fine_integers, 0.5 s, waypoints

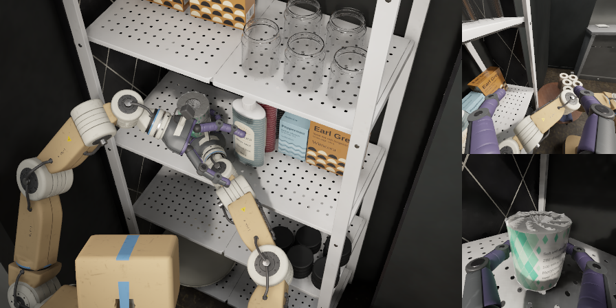R 687 193 399, 67 74 -11, 74 -67 0, 80, tips 0 -49 146, 0 47 147. L 450 -52 629, 23 -90 -38, -97 -24 0, 116, tips 0 67 146, 0 -66 147. Camera -234 -442 1589, 55 32 -77, 47 -88 -2
68735,19266,39886,-18350,-8170,-16419,8002,0,-4920,14604,0,4742,14658,45024,-5178,62857,17070,-13312,11384,11590,0,6691,14591,0,-6559,14675

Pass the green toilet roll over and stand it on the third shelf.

68743,19371,38691,-18335,-8169,-16422,6518,0,-3710,14563,0,2899,14551,45020,-5173,62860,17078,-13323,11375,11534,0,6655,14597,0,-6567,14677
